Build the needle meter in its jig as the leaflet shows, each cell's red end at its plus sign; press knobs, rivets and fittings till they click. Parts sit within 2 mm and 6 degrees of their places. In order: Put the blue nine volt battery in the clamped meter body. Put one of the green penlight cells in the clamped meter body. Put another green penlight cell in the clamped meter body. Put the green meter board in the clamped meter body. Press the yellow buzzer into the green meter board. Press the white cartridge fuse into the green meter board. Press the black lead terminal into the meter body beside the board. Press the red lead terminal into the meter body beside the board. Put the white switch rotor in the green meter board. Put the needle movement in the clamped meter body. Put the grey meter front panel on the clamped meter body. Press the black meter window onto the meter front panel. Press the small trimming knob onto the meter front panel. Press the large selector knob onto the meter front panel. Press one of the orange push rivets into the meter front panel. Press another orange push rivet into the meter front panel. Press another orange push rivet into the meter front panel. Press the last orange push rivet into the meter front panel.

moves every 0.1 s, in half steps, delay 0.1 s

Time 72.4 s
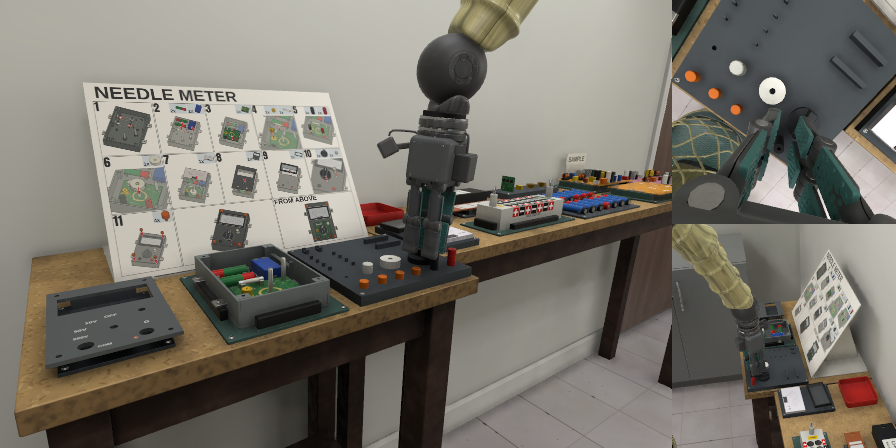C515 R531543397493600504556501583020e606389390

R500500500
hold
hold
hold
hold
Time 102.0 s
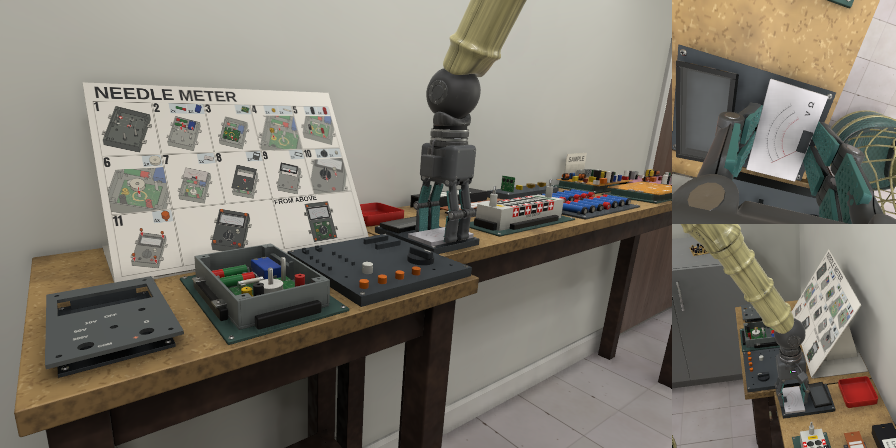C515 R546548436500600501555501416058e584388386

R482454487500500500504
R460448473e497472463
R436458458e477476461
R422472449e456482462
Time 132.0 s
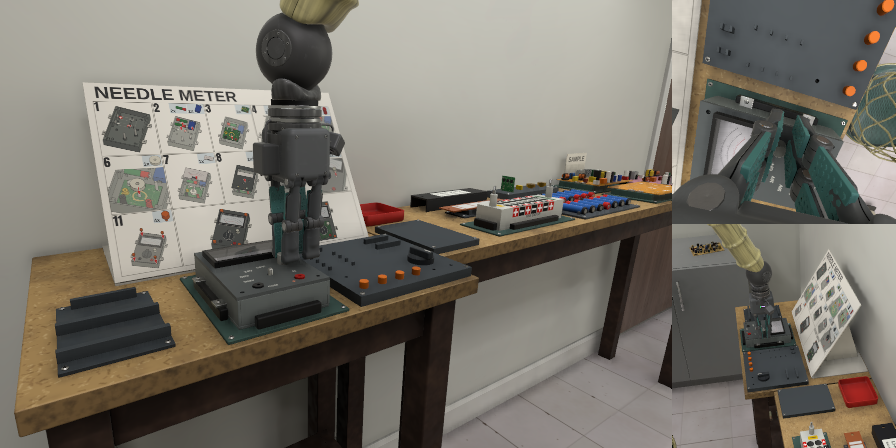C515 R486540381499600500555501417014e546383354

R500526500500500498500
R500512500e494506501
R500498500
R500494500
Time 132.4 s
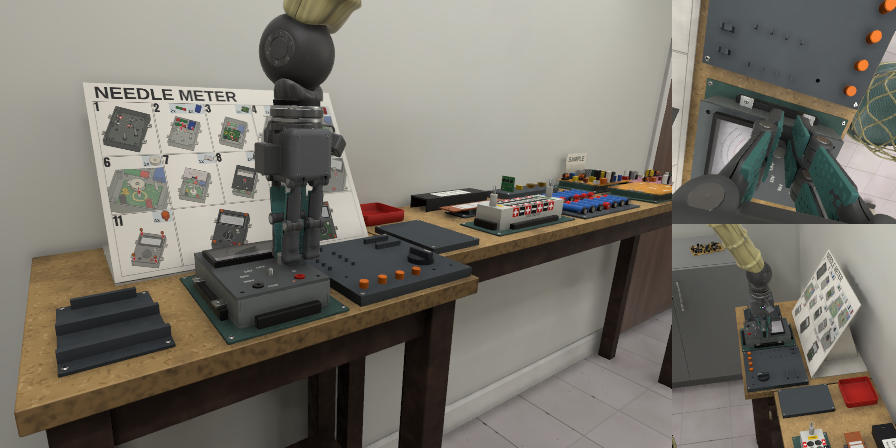C515 R486540381498600500555501417014e547383355

hold
hold
R500498500
hold
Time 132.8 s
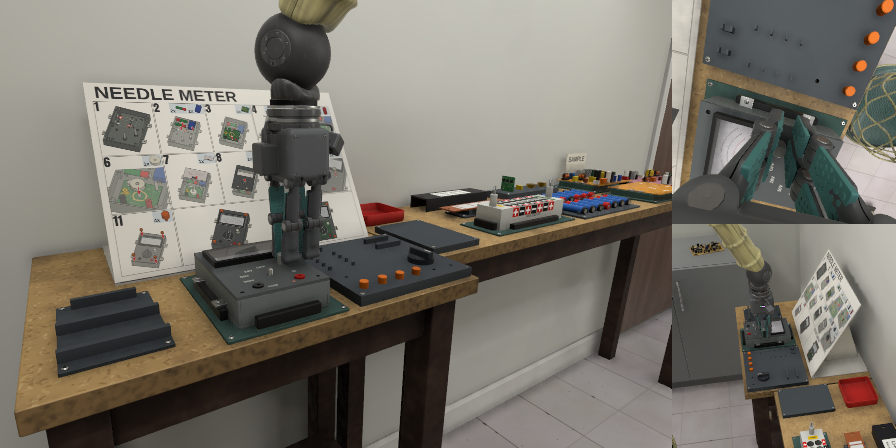C515 R486540381500600501555501417014e546383354

hold
hold
R500500500
hold
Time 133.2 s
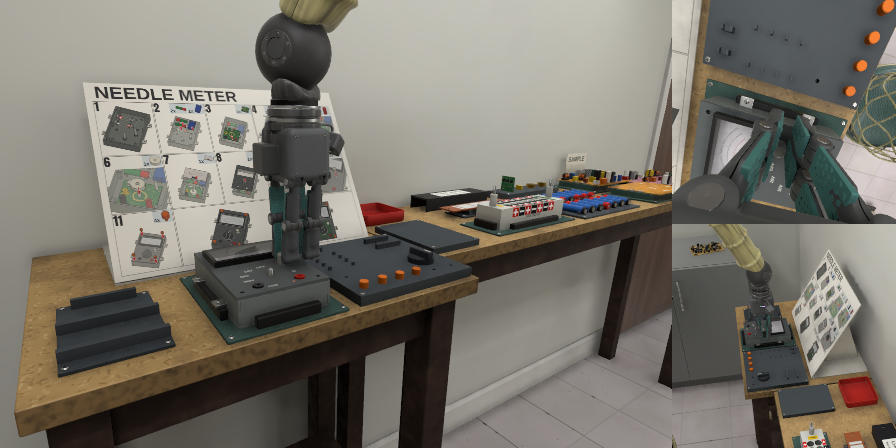C515 R486540381500600501555501417014e546382354

hold
hold
R500500500500500500510
R500500500500500500504
hold
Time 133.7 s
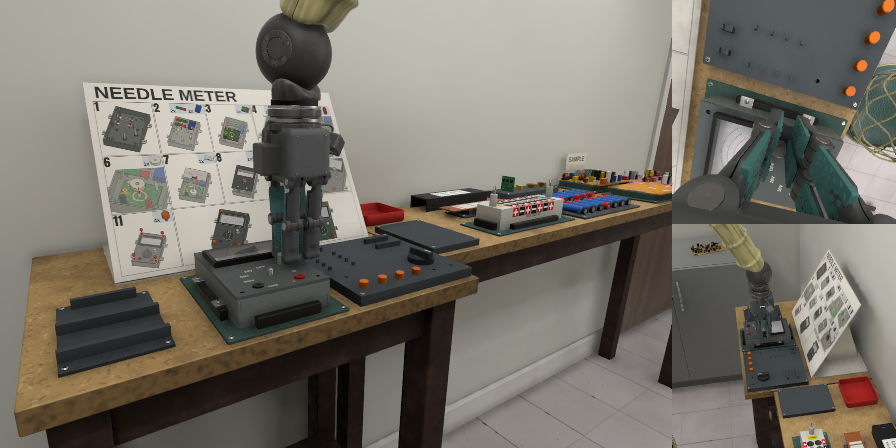C515 R486540381499600501555501417020e547382354

hold
R500498500
R500484498
R500474498
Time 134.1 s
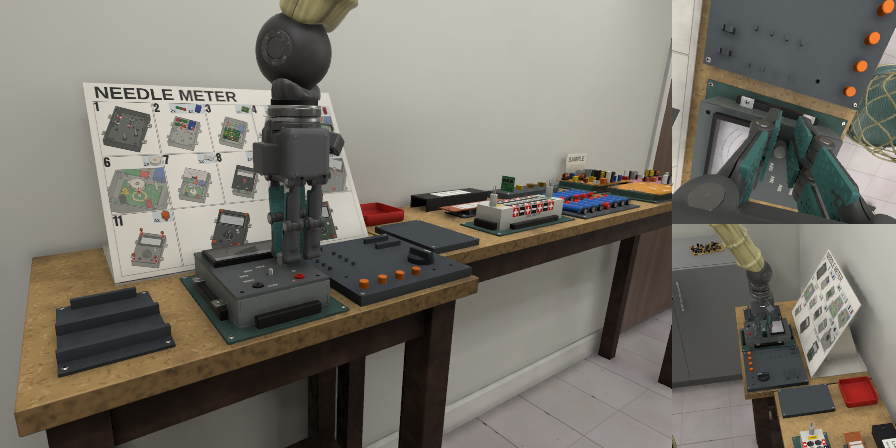C515 R486540381500600501555501417018e547382354

R500480498
hold
hold
hold
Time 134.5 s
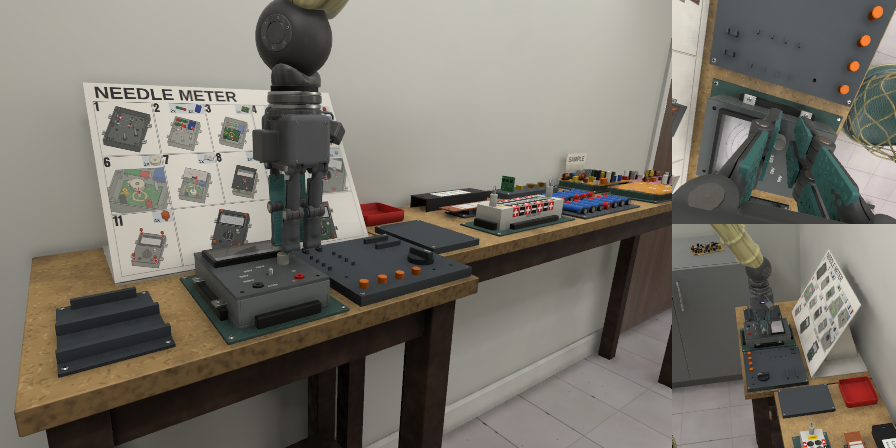C515 R486537381499600501555501417018e549380353

R504500501500500500528
R517500509
R537500519500498500500
R562498529500496500500
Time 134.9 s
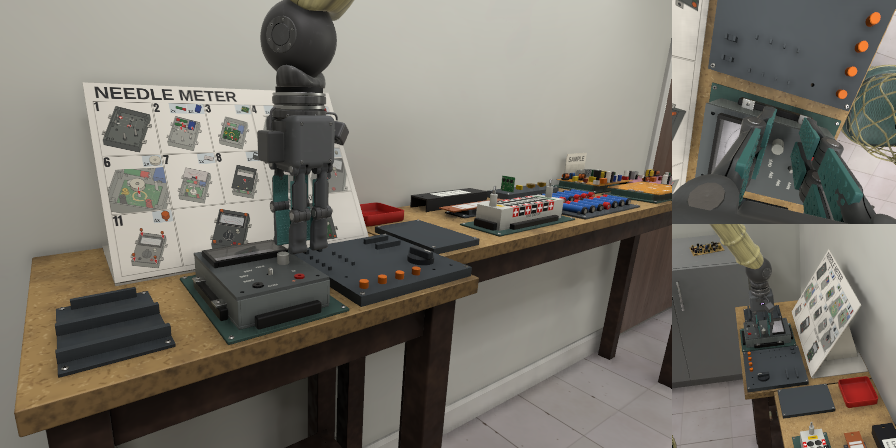C515 R488537382500600501555501417041e550380353

R580498539500496500500e557488535
R590498545500496500500e566490540
R591500547500496500500
R591500545500496498500
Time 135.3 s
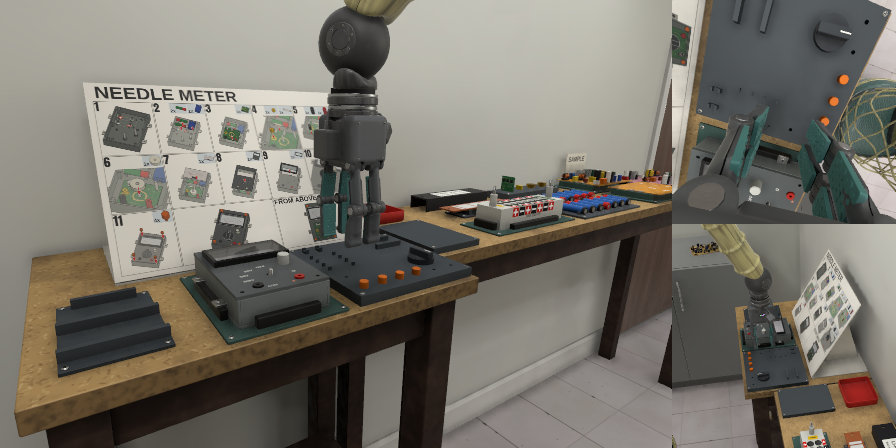C515 R505537391499600500558501419046e561378360

R591502545500494498500
R590504545e565498532
R584508542500496500500e561502531
R565510532e540504524
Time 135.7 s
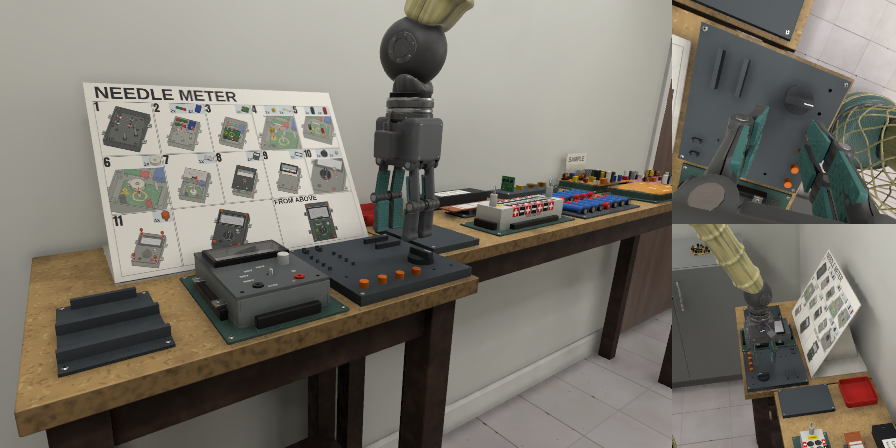C515 R525537401499600500561501421046e576377367

R543512522500498498500e520504516
R522512512e504506509
R511510506
R504506503
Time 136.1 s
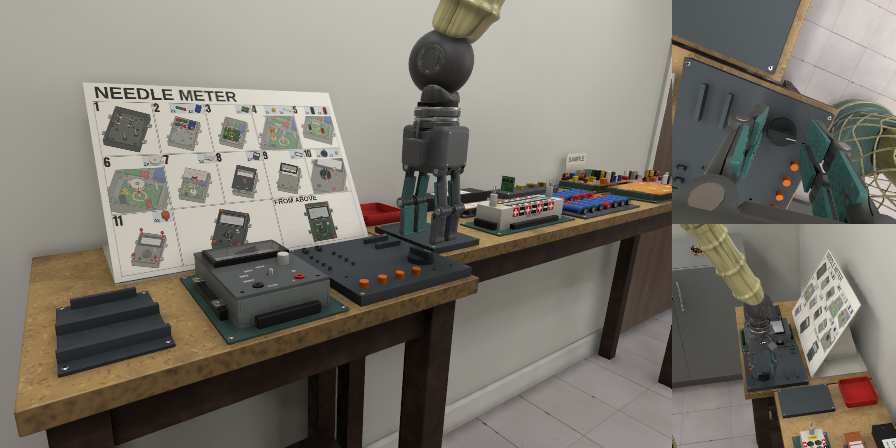C515 R533540405499600500562500421046e582378371

R500502500
hold
R500500498
hold
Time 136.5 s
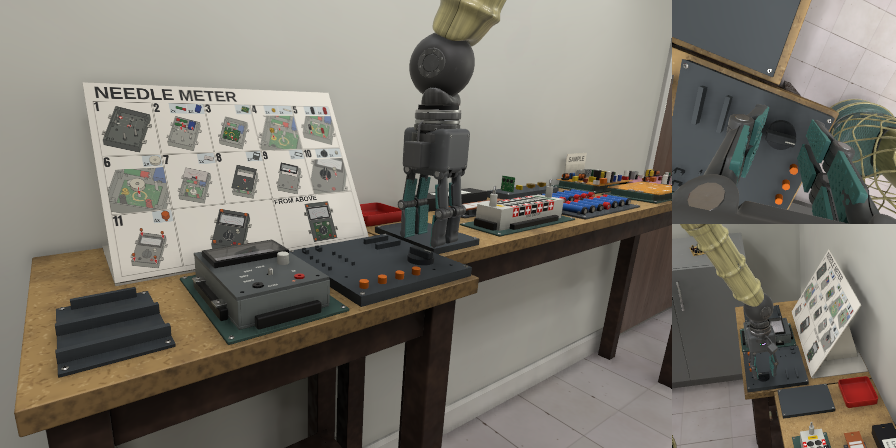C515 R534541406499600500562500421046e582378372

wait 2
R500500500
R500506500500498500500
R500518500
R498524500
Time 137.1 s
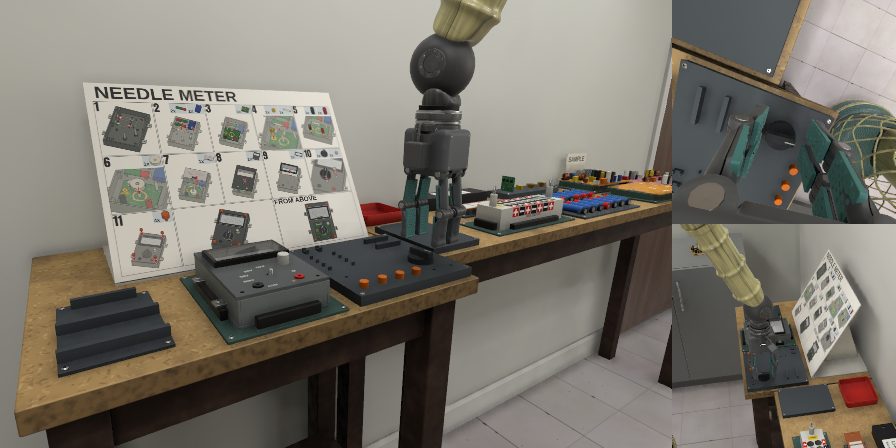C515 R534541406499600500562500422046e581378372

R498520500
R500512500
R500506498
R500504498
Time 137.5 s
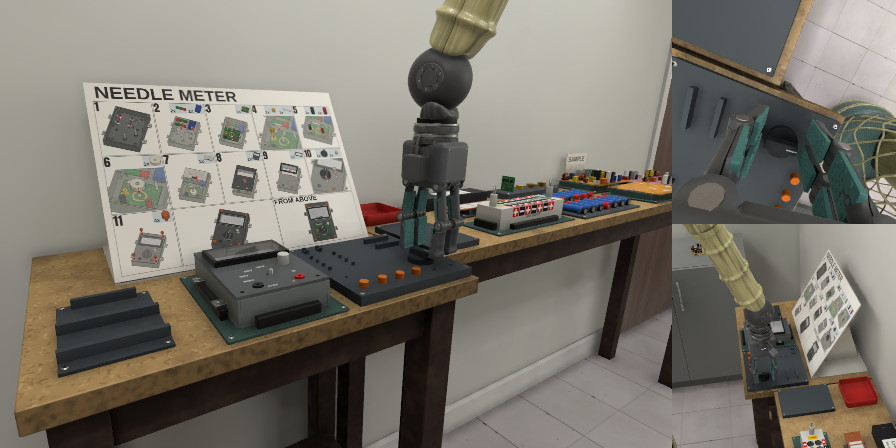C515 R533545406500600500563500422046e578381374

hold
hold
hold
R500498500500500500481
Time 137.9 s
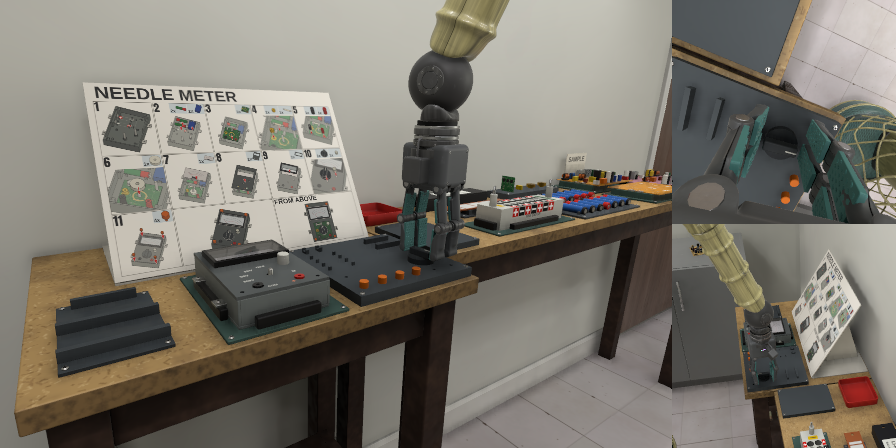C515 R534546406499600500563500422046e578381374

hold
hold
hold
R498490498
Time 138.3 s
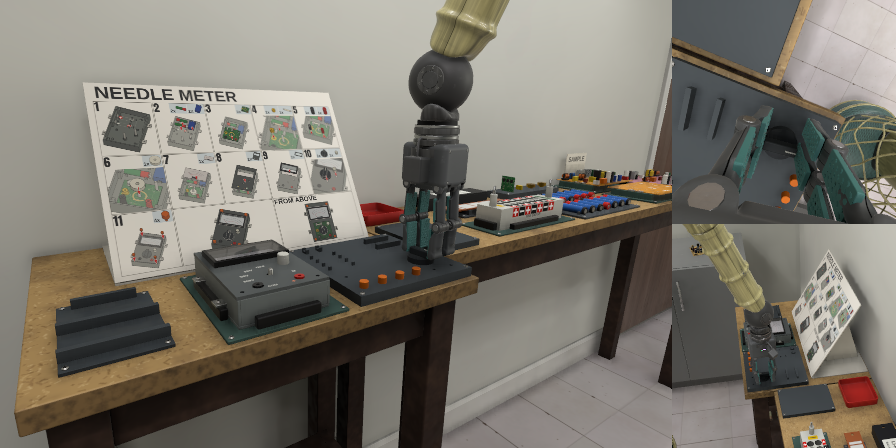C515 R534546406499600500563500422037e578381374

R496470497500496500500
R488454490500480500500
R471448479500454500500e545482490
R455460469500434500500e540494505
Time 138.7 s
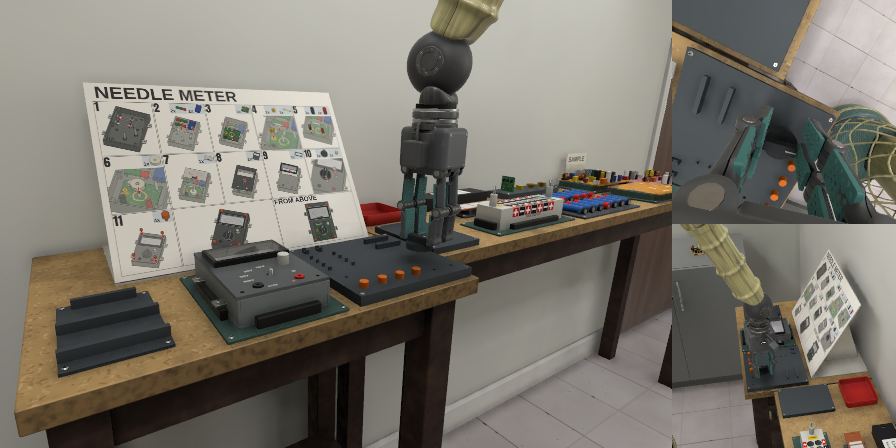C515 R532539404499600500571500429037e582378372

R445476466500420500500e527506521
R442490463500414500500e517518531
R442498461498414500500
R442500459498412502500
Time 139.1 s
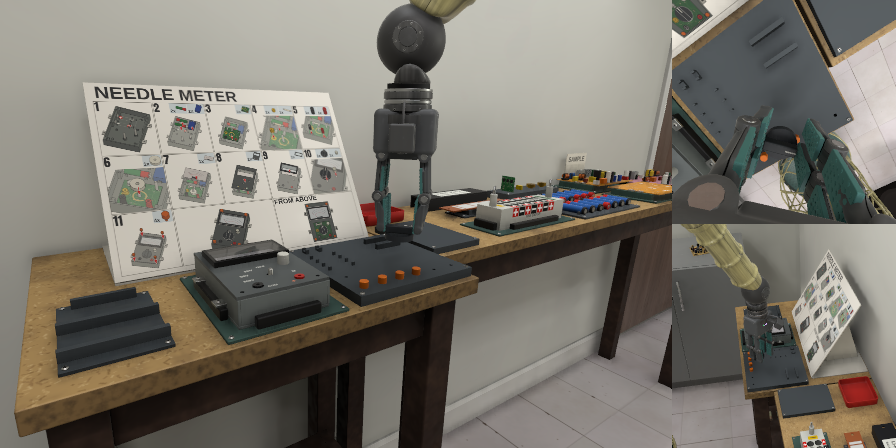C515 R520534397500600501598500481037e587379374

R442500461500412502500e502530545
R444500461500414502500e500534547
R444500461500414500500e494538546
R442502461498412500500
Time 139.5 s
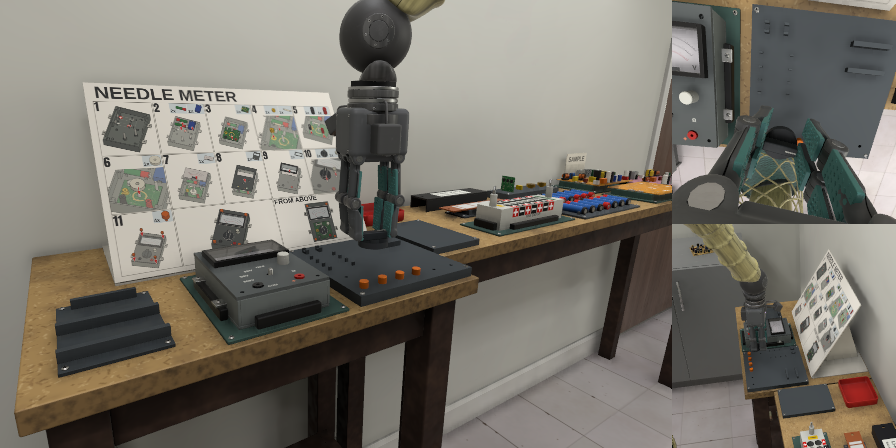C515 R508534388500600500589500545037e587385383

R440500461498412502500
R442500461498412502500
R444500459500414502500e475542536
R442500461500412502500e473544536
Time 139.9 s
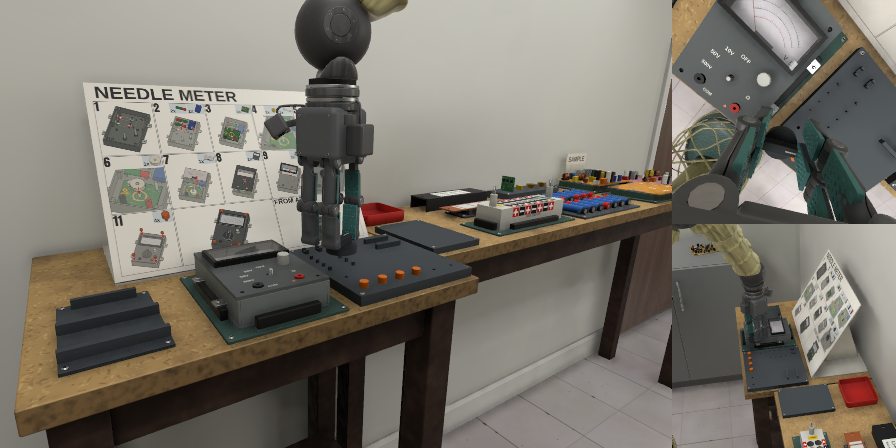C515 R495534380500600500543500590037e583393392

R442500461500412502500e468544533
R444500461500416500500e464544528
R446502462500420500500
R455504468500430502500
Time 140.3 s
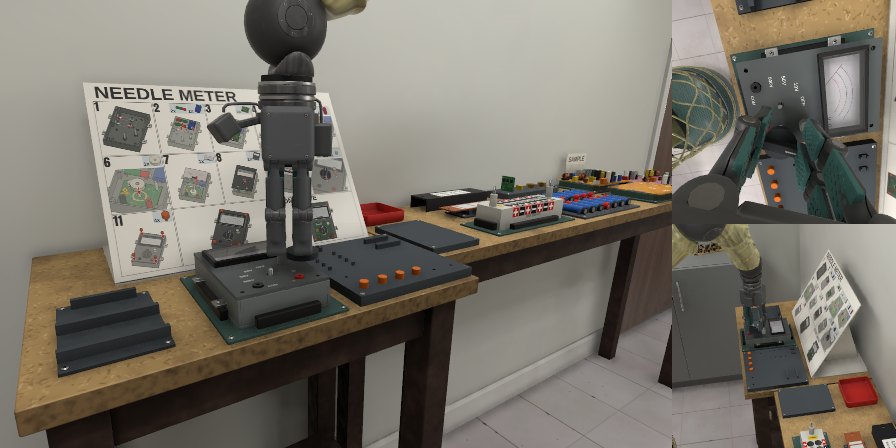C515 R483534372500600500480500598037e576402399

R465502478498448502500
R480502486500466502500
R487504492500480500500
R493502495500490500500e495510507
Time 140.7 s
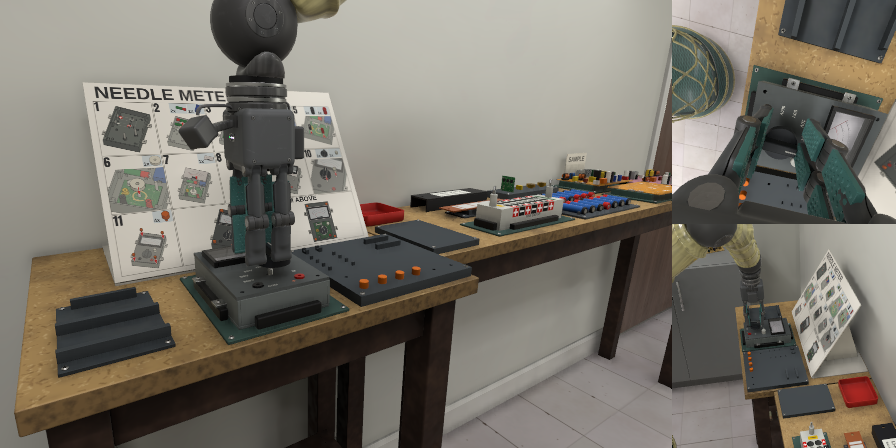C515 R477535367499600500448499585037e570408401

R496502497500496500500
R500502498
hold
hold
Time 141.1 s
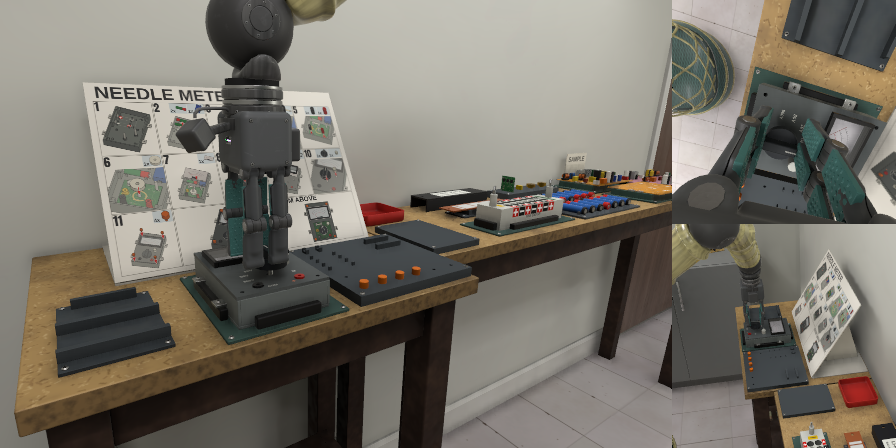C515 R476535367499600500445500584037e569409402

hold
hold
R500504500
R500506500
R500508500
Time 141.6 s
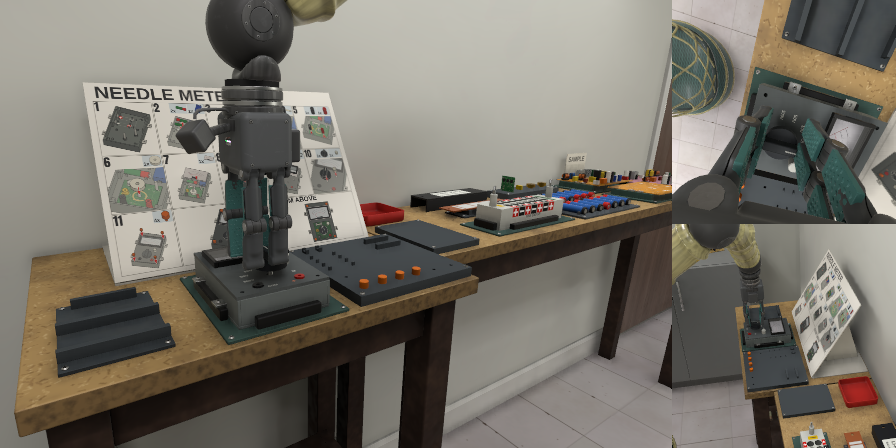C515 R476536367499600500445500584037e569409402

R500508500
R500510500
R500508500
R500504500
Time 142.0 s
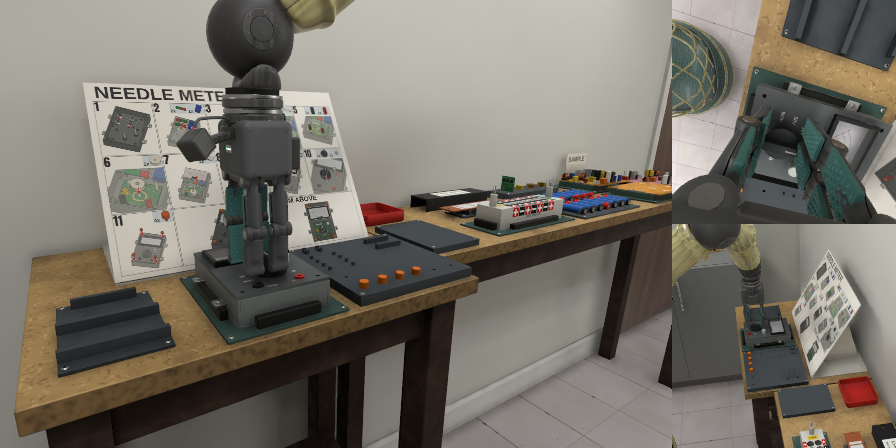C515 R476538367499600500445500584037e568410402

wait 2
R500510500
R500518498
R500526498
R500534500500500500500
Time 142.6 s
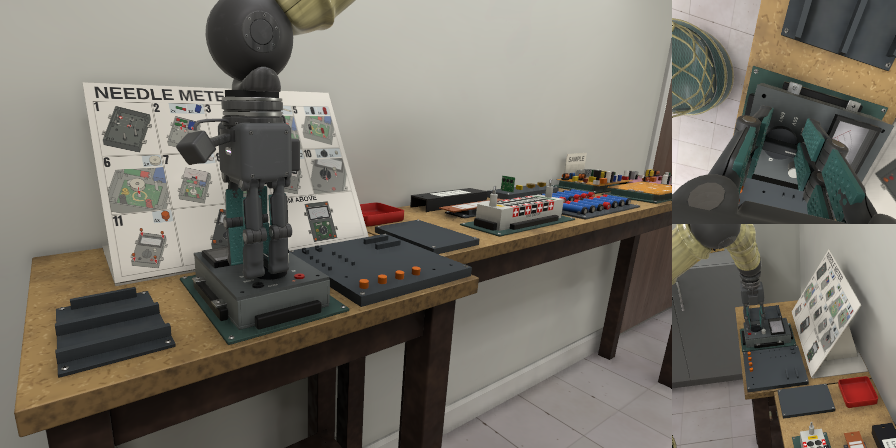C515 R476538367499600501445499584037e567410401

R500536500
R500532500
R500514500e508512512
R500496500e516506511
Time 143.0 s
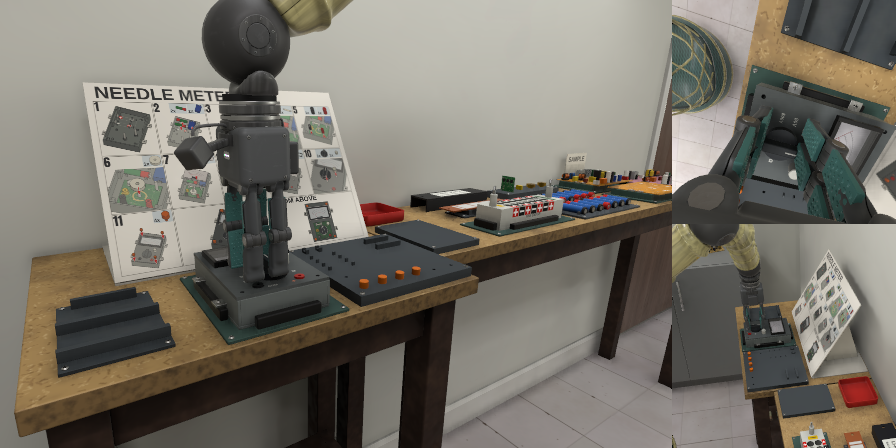C515 R476539367500600502445499584037e565409400

R500492500
hold
hold
R500498498500500500500
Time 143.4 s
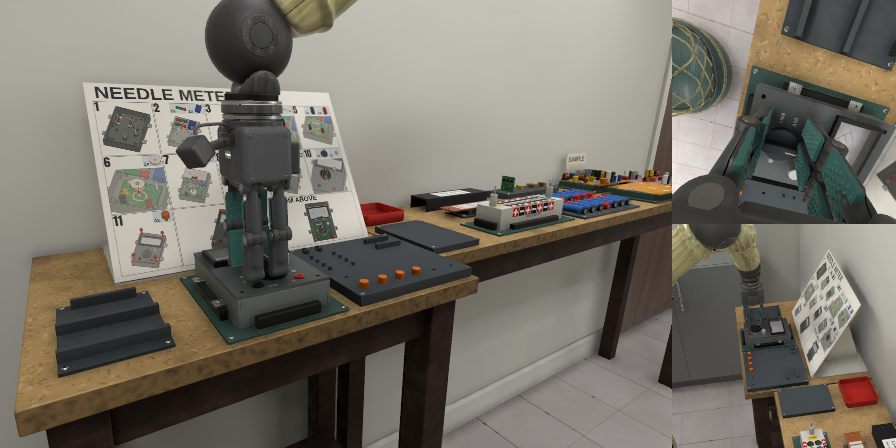C515 R476539367499600501445499584037e567410401

hold
hold
hold
R500500500
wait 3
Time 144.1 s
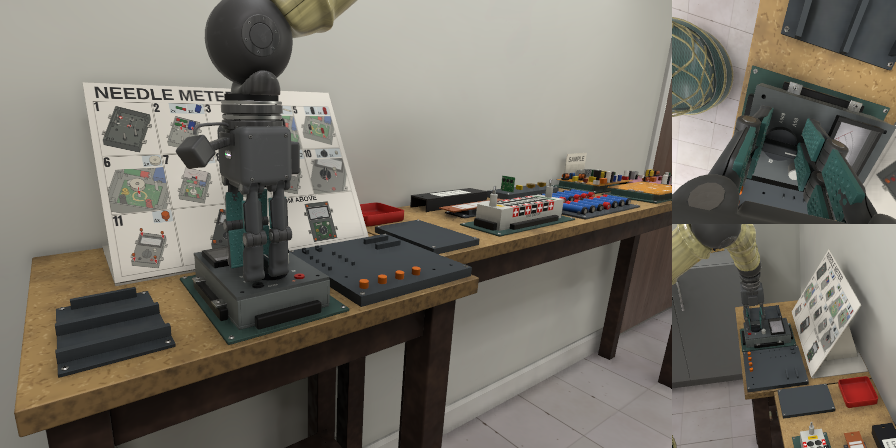C515 R476539367499600501445499584037e566410401

R500500500500500500510
R500500500500500500505
hold
hold
R500496498
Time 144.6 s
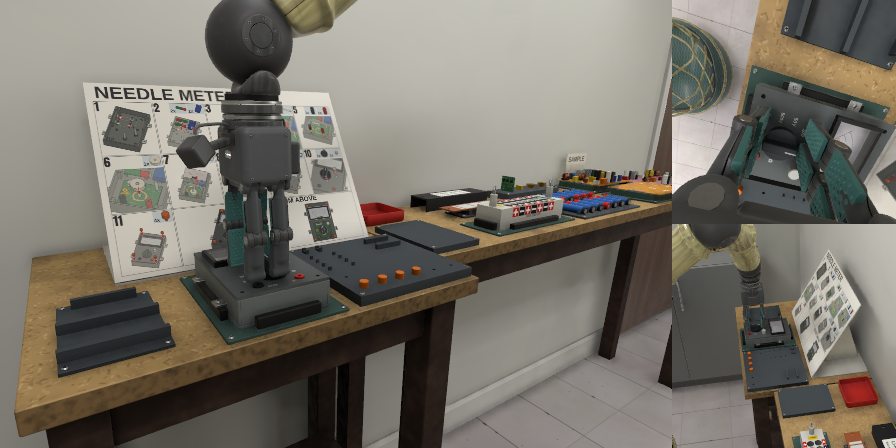C515 R476539367499600501445499584042e566410401

R500482498
R500472500
R500480500
hold
